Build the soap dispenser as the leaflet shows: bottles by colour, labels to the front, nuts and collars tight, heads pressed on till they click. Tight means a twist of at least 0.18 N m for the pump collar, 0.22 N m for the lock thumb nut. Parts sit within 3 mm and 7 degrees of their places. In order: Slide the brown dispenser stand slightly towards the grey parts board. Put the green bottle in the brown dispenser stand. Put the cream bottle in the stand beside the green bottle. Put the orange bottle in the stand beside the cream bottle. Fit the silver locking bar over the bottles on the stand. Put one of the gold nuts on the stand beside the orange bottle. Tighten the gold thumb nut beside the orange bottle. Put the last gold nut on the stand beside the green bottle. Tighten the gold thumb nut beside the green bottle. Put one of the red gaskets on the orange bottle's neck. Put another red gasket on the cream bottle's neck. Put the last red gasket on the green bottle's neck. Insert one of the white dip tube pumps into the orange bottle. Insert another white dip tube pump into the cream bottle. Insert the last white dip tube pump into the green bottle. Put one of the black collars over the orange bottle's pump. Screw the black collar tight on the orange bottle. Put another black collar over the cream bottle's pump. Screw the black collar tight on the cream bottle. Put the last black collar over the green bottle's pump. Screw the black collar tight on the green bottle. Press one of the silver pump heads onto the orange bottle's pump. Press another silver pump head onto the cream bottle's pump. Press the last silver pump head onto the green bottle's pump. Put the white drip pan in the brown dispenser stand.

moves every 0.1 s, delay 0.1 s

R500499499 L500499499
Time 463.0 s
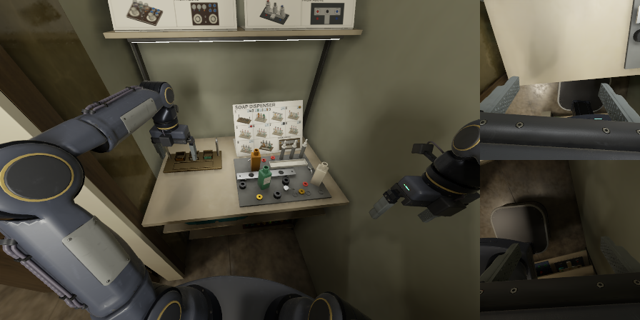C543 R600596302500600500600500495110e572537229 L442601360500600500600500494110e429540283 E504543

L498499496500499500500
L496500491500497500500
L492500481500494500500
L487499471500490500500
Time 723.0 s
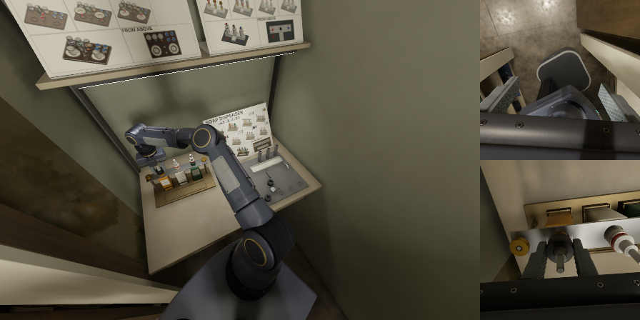C548 R400658371499600500595501530034e474587348 L399600195500600500480500598110e471547164 E455548

R502500500500563499500
R502499500500563500500
R502499500500564499500e497495495
R502499500500563499500
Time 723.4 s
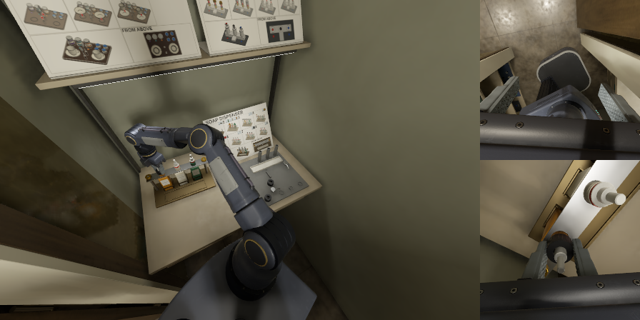C548 R400658371500600500585500447034e473585346 L399600195500600500480500598110e471547164 E455548

R502499500500557499500
R501499499500547500500
R500499499500529500500e498501499
hold
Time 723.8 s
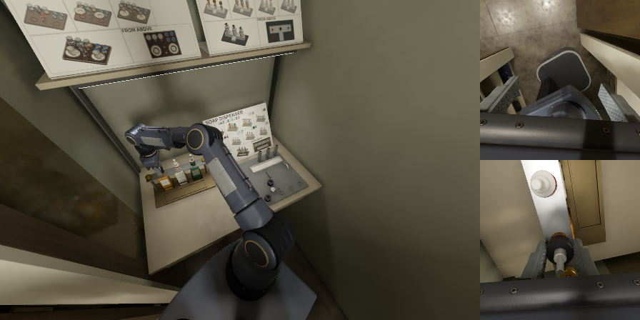C548 R400658371499600500518500402035e472583344 L399600195500600500480500598110e471547164 E455548

hold
R501499499500501500500
hold
hold
R501499500500500500514
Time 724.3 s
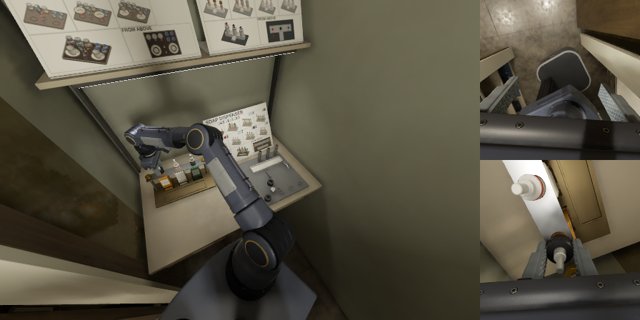C548 R400658371500600500513500401034e472583345 L399600195500600500480500598110e471547164 E455548

R501499500500500500512
hold
hold
R501498499
R501494499
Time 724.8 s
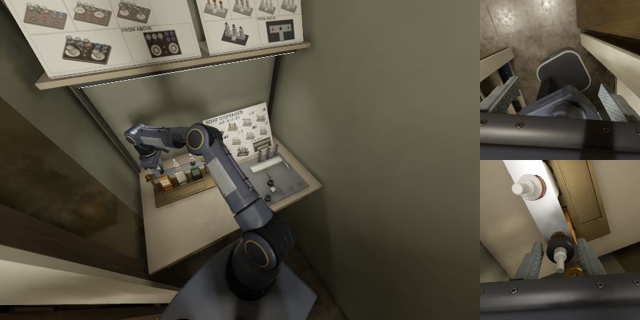C548 R400658371500600500513500401046e472583344 L399600195500600500480500598110e471547164 E455548

R502488499
R503483499
R507482498
R519488494
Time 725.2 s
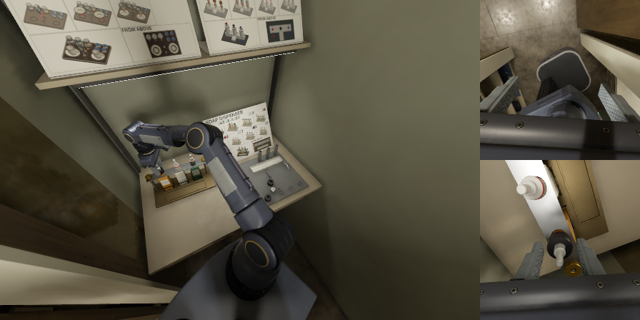C548 R400654370500600500513500401046e473581344 L399600195500600500480500598110e471547164 E455548

R532496490500501500510
R546502486
R555506483
R562509481e550471502
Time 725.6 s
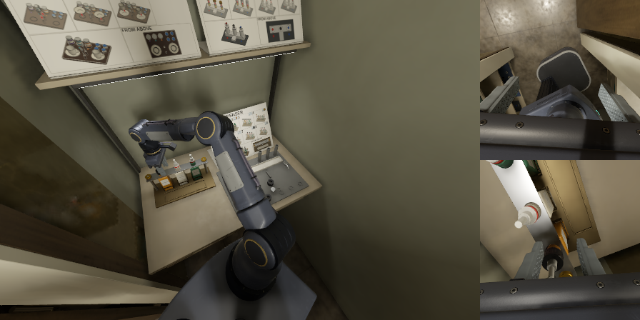C548 R414652366500600501512501401054e489567345 L399600195500600500480500598110e471547164 E455548

R563511480e548475499
R563512480e545477495
R562512481
R563512483
